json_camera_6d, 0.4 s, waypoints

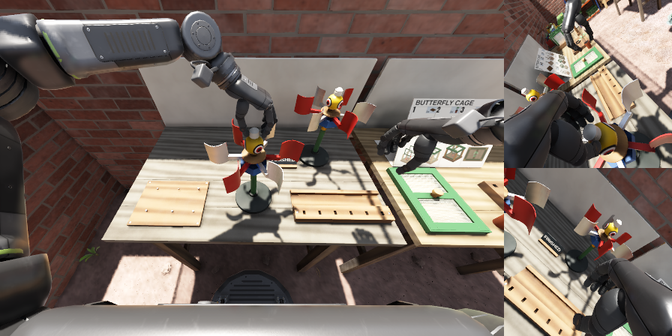R 336 -20 402, 0 65 76, -16 -75 64, 46, tips 15 16 124, 20 77 125, 4 77 125, -13 78 122, -28 80 109. L 10 -96 446, 2 67 74, -100 2 1, 30, tips 15 -24 125, 21 -69 126, 4 -69 125, -12 -69 122, -28 -72 109. Base. Head 0 50. Camera 616, 0 -64 -77
{"right": {"position": [0.336, -0.020, 0.402], "rotation": [-0.988, 0.121, -0.098, -0.156, -0.753, 0.639], "gripper": 0.046, "thumb": [0.015, 0.016, 0.124], "index": [0.020, 0.077, 0.125], "middle": [0.004, 0.077, 0.125], "ring": [-0.013, 0.078, 0.122], "little": [-0.028, 0.080, 0.109]}, "left": {"position": [0.010, -0.096, 0.446], "rotation": [0.008, 0.739, -0.674, -1.000, 0.018, 0.009], "gripper": 0.030, "thumb": [0.015, -0.024, 0.125], "index": [0.021, -0.069, 0.126], "middle": [0.004, -0.069, 0.125], "ring": [-0.012, -0.069, 0.122], "little": [-0.028, -0.072, 0.109]}, "base": [0.000, 0.000, 0.000], "head": [0.000, 0.871]}

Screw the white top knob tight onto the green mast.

{"right": {"position": [0.337, -0.020, 0.402], "rotation": [-0.988, 0.116, -0.104, -0.156, -0.755, 0.636], "gripper": 0.045, "thumb": [0.015, 0.016, 0.124], "index": [0.020, 0.077, 0.125], "middle": [0.004, 0.077, 0.125], "ring": [-0.012, 0.077, 0.122], "little": [-0.029, 0.079, 0.109]}, "left": {"position": [0.010, -0.096, 0.446], "rotation": [0.739, 0.491, -0.461, -0.672, 0.584, -0.456], "gripper": 0.030, "thumb": [0.015, -0.024, 0.125], "index": [0.021, -0.069, 0.126], "middle": [0.004, -0.069, 0.125], "ring": [-0.012, -0.069, 0.122], "little": [-0.028, -0.072, 0.109]}, "base": [0.000, 0.000, 0.000], "head": [0.000, 0.870]}
